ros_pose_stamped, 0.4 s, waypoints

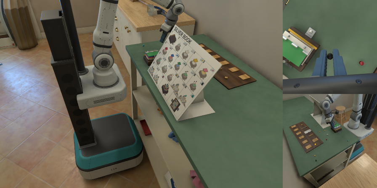R 452 51 962, -21 26 -94, 76 64 1, 11. Base. Camera -38 -1033 1506, 23 73 -64, 95 -31 -1
pose: {position: {x: 0.4525, y: 0.0511, z: 0.9618}, orientation: {x: -0.415, y: -0.894, z: -0.075, w: 0.151}}
gripper: {position: 0.0110}
base: {forward: 0.0000, left: 0.0000, turn_left: 0.000}

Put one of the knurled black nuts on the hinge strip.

pose: {position: {x: 0.3947, y: 0.0263, z: 0.9467}, orientation: {x: -0.265, y: -0.949, z: -0.043, w: 0.165}}
gripper: {position: 0.0000}
